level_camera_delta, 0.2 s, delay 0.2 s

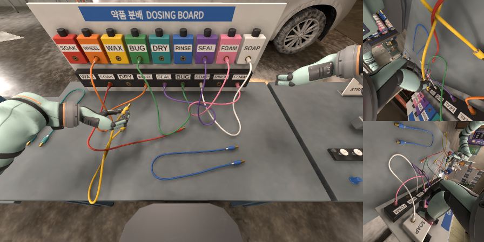R 305 251 342, 1 59 80, -95 26 -19, 0, tips 15 32 90, 16 48 92, 5 37 62. L -193 337 278, 37 40 84, -81 -31 50, 6, tips 14 -35 103, 15 -54 92, 3 -53 106. Base. Head 0 45. Camera 1327, 0 81 58, 100 0 0

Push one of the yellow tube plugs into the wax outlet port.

R500500500500500500500t500499500i500500500m500500500 L452385518528485489494t504471482i500507499m501510496
